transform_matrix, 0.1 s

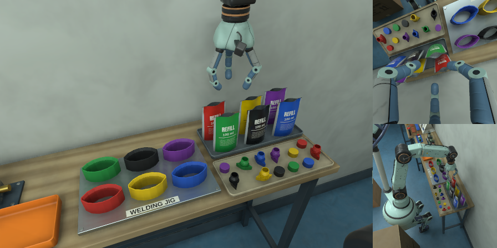R 405 -154 230, 0 0 -100, 94 35 0, 60, tips 0 -41 147, 32 18 147, -32 18 147. Camera 33 278 523, 63 -48 -61, -63 -77 -4
matrix: -0.346 0.938 -0.004 0.405 0.938 0.346 0.001 -0.154 0.003 -0.003 -1.000 0.230; gripper: 0.060; thumb: 0.000 -0.041 0.147; index: 0.032 0.018 0.147; middle: -0.032 0.018 0.147

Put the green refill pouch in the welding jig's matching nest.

matrix: -0.126 0.992 -0.003 0.405 0.992 0.126 0.002 -0.152 0.003 -0.003 -1.000 0.214; gripper: 0.035; thumb: 0.000 -0.030 0.144; index: 0.014 0.008 0.141; middle: -0.014 0.008 0.141
